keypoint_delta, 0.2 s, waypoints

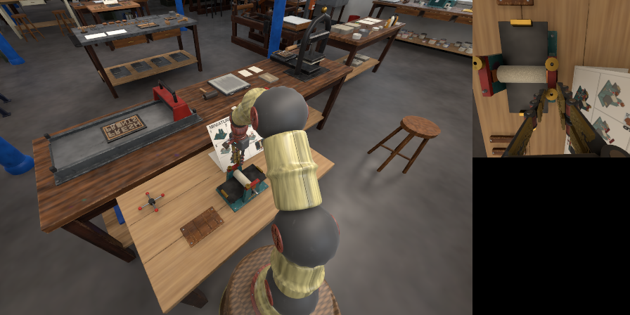R 15 742 633, 0 100 0, -67 0 74, 23. Base. Head -29 48. Camera 898, 0 75 66, 100 0 0

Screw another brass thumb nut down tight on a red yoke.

R500500500477499512524499487 B500499500
